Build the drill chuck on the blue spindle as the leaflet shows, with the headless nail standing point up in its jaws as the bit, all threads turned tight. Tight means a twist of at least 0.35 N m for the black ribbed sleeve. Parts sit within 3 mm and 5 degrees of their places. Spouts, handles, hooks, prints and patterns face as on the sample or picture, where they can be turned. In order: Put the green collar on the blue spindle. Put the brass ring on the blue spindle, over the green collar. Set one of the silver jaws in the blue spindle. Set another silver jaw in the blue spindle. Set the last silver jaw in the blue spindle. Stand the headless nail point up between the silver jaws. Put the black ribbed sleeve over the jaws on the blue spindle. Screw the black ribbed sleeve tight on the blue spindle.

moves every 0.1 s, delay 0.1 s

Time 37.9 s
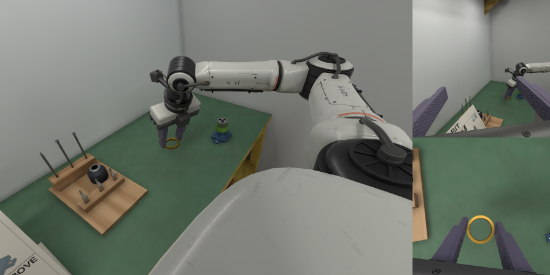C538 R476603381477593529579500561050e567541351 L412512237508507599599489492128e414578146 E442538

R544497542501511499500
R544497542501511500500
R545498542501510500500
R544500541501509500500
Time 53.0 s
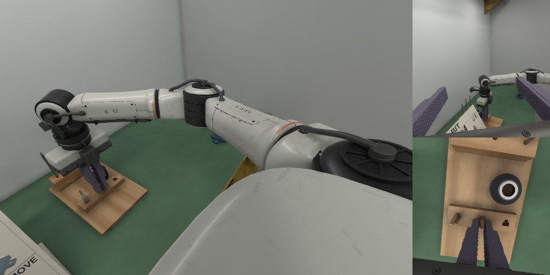C538 R424620342500600500552500585010e499553346 L412512237508507599599489492128e414578146 E442538

R500489500
R501477501
R506465505499496500500
R514457511499492500500e513479509
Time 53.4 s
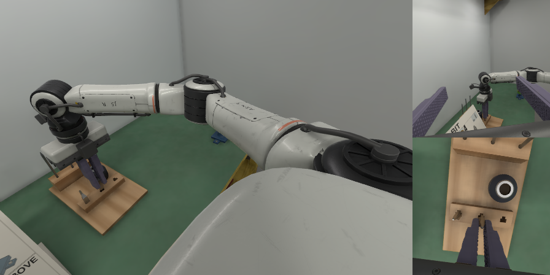C538 R425610343500600500550500586010e500549347 L412512237508507599599489492128e414578146 E442538

R526457520500489500500e523479513
R537462528500487499500e533482515
R543469534500486499500
R546475537500486499500
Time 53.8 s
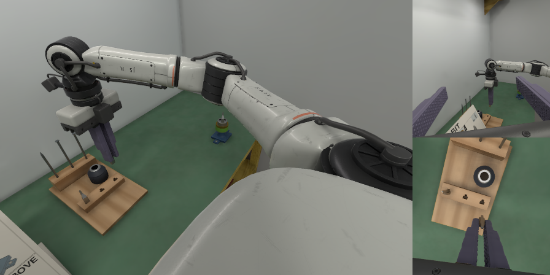C538 R440593355500600500533500594010e514540354 L412512237508507599599489492128e413578146 E442538

R548480538500485499500
R549484539500484499500
R549487539500483499500
R549489539500483499500
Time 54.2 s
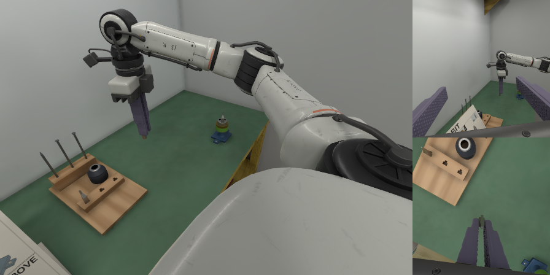C538 R461586372500600500509500600010e532538357 L412511237508507599599489492128e413578146 E442538

R550490540500483499500
R550492540500484500500
R550494540500484500500
R550496540501484499500
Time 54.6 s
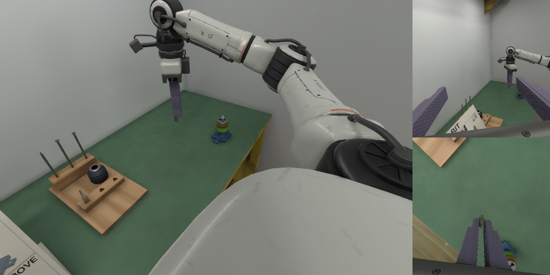C538 R483582390500600500485500599010e546538357 L412511237508507599599489492128e413578146 E442538

R550497540501484499500
R550498541500484499500
R550500541500486499500
R548502539501487499500
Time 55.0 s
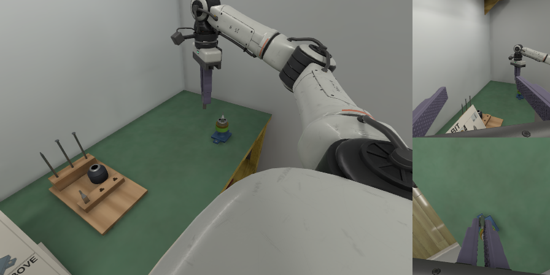C538 R505581408501600499463501593010e553537356 L412511237508507599599489492128e413578146 E442538

R541506533501489499500
R531511525501492499500
R516517514
R504519505
